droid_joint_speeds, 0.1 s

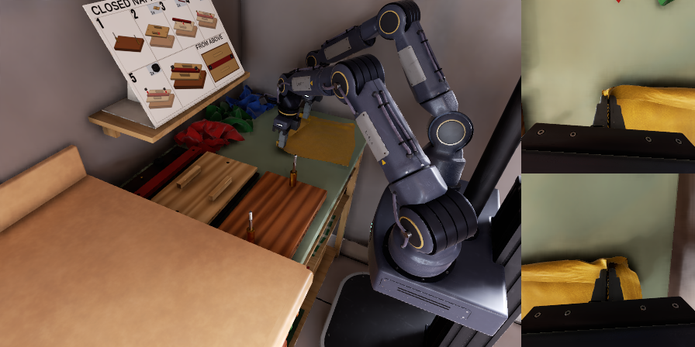R joints -2 39 -30 82 2 49 -22, 540 -372 36, 11 0 -99, 0 -100 0, 2. L joints -42 67 -11 59 -10 61 41, 539 -140 36, 11 -3 -99, -1 -100 3, 2. Torso joints 438. Base. Camera 161 797 680, 35 -71 -61, -89 -45 1

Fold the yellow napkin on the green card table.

[0.10, 0.35, 0.08, -0.58, 0.09, 0.16, 0.09, 0.99, 0.16, 0.34, -0.04, -0.65, -0.02, 0.18, -0.09, 0.99, 0.000, 0.000, 0.000, 0.00]
